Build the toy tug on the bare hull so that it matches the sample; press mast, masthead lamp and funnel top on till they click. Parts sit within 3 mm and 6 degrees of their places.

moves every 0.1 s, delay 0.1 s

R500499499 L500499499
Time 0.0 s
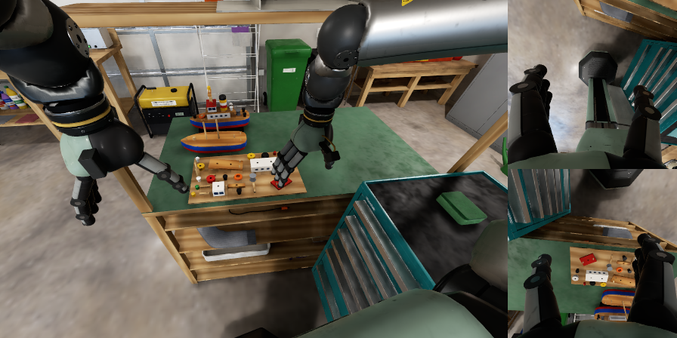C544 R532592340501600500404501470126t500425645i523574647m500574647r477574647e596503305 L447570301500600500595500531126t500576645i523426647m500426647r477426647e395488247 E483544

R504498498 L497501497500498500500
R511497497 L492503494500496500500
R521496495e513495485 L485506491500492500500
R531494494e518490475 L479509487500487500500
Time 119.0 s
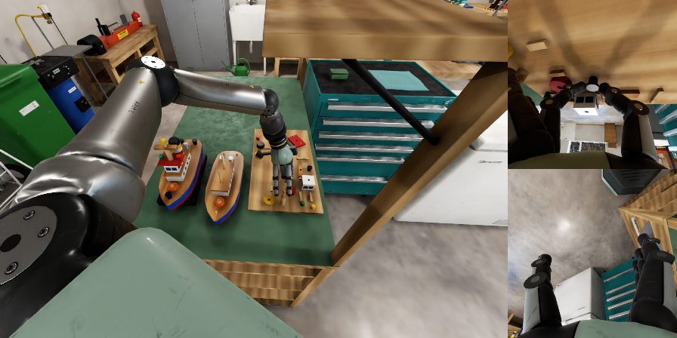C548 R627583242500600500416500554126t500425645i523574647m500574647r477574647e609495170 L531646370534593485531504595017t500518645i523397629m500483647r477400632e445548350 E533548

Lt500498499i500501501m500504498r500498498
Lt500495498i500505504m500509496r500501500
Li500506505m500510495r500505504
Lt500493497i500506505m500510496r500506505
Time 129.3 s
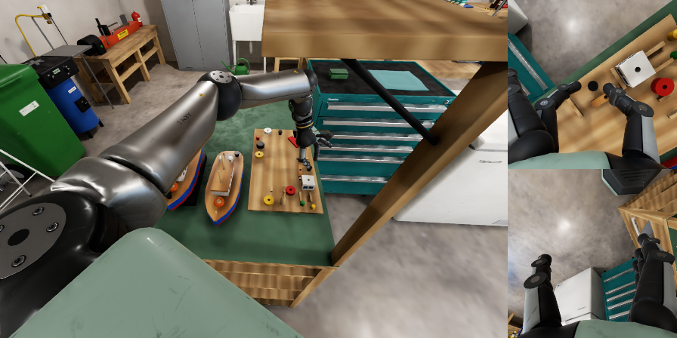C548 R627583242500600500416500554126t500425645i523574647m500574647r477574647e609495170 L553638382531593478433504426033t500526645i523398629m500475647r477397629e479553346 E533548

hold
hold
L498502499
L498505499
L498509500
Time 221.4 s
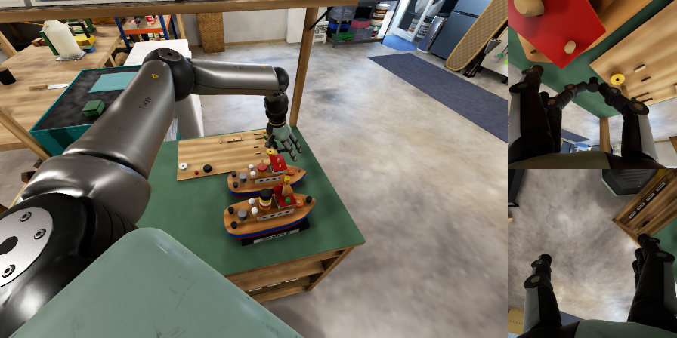C548 R627583242500600500416500554126t500425645i523574647m500574647r477574647e609495170 L528638397515598515418504557015t500519645i523422645m500486647r477421645e457544350 E533548

L535500462499509499500
L529502467499507499500
L522505473500505500500
L513506483500504500500
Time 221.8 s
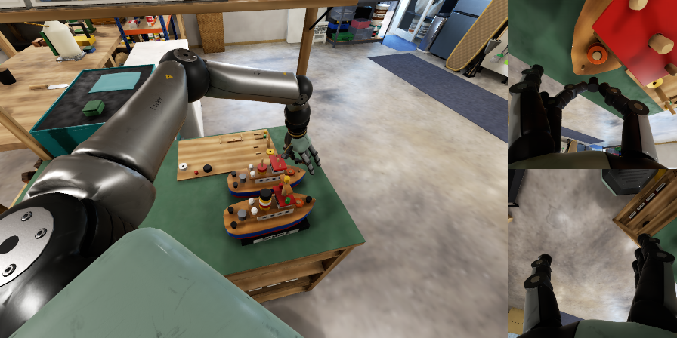C548 R627583242500600500416500554126t500425645i523574647m500574647r477574647e609495170 L541639384517598513424504565015t500519645i523422645m500486647r477421645e462544350 E533548

L506506491
L501504496
hold
hold
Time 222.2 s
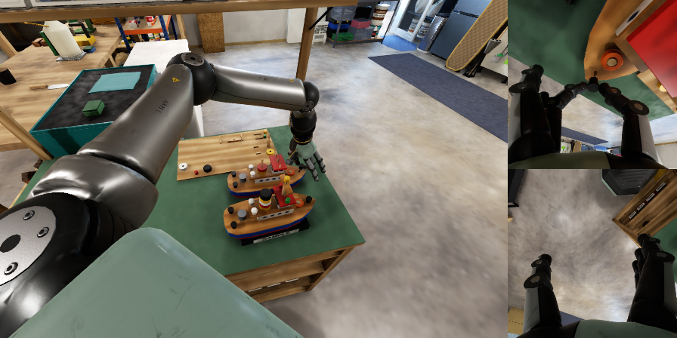C548 R627583242500600500416500554126t500425645i523574647m500574647r477574647e609495170 L543641380517598513425504567015t500519645i523422645m500486647r477421645e465546349 E533548

hold
hold
L498499500
hold
L498499500
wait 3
L499502500501500500500
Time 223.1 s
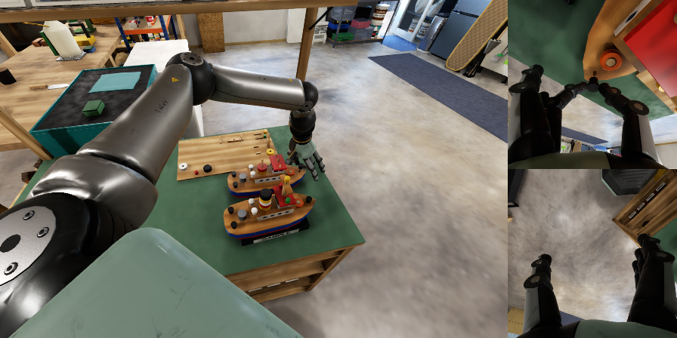C548 R627583242500600500416500554126t500425645i523574647m500574647r477574647e609495170 L543641381517598513425505566015t500519645i523422645m500486647r477421645e465546349 E533548

L498504500501500501500
L498505499501500501500
L499505499
L499505499
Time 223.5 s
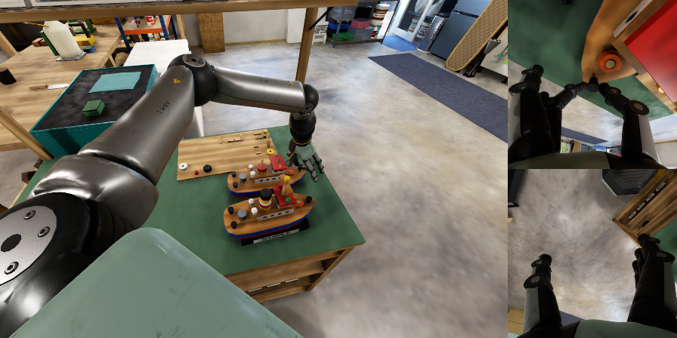C548 R627583242500600500416500554126t500425645i523574647m500574647r477574647e609495170 L543643381516598514425503567015t500519645i523422645m500486647r477421645e466546349 E533548

L499505500
L499505499
L499505499
L498505499
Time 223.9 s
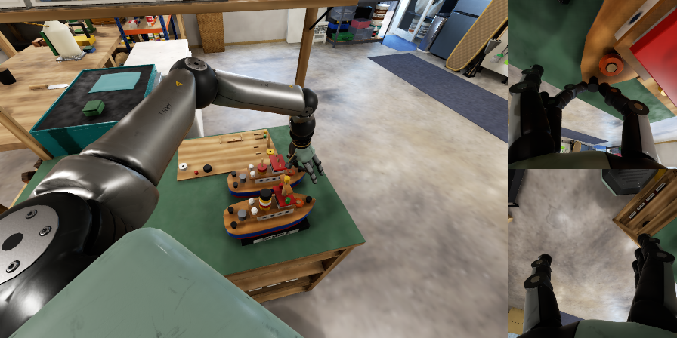C548 R627583242500600500416500554126t500425645i523574647m500574647r477574647e609495170 L543646381516598514425503567015t500519645i523422645m500486647r477421645e466548349 E533548

L498504499
L499502500
L499501500
hold
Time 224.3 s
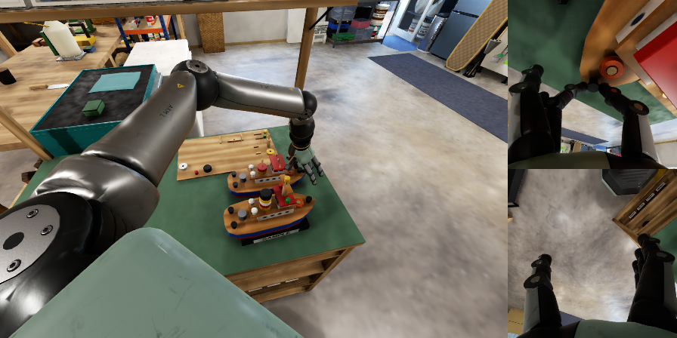C548 R627583242500600500416500554126t500425645i523574647m500574647r477574647e609495170 L543647381516598514425503567015t500519645i523422645m500486647r477421645e467549349 E533548

hold
Lt500496498m500506498
Lt500499500m500501500
Lt500501500m500499500
hold
Lt500501500m500499500
Lt500502500
